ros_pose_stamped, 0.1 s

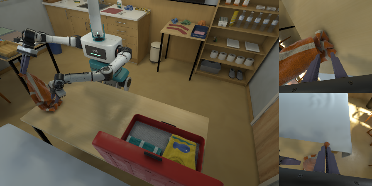R 603 -263 342, 63 0 -77, -1 -100 0, 5. L 582 -108 119, 9 -49 -87, 23 86 -46, 34. Base. Camera 1075 787 968, -68 -27 -69, -40 92 3
right_pose: {position: {x: 0.6031, y: -0.2625, z: 0.3416}, orientation: {x: 0.942, y: -0.002, z: 0.336, w: 0.002}}
right_gripper: {position: 0.0047}
left_pose: {position: {x: 0.5821, y: -0.1077, z: 0.1188}, orientation: {x: 0.101, y: 0.961, z: -0.247, w: 0.071}}
left_gripper: {position: 0.0338}
base: {forward: 0.0000, left: 0.0000, turn_left: 0.000}

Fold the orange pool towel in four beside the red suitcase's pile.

right_pose: {position: {x: 0.6031, y: -0.2626, z: 0.3418}, orientation: {x: 0.942, y: -0.003, z: 0.336, w: 0.002}}
right_gripper: {position: 0.0025}
base: {forward: -0.0002, left: 0.0000, turn_left: 0.000}
